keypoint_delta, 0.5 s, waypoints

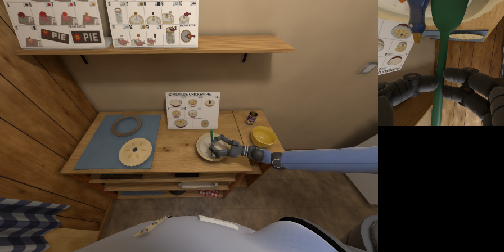R 139 675 446, -92 13 36, -36 1 -93, 5, tips 0 -16 159, 15 13 160, -15 12 160. Base. Head 0 49. Camera 836, 0 75 66, 100 1 0

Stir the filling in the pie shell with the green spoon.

R560500541498500493502500503t500515491i500488493m500488493 B500500500 E500500
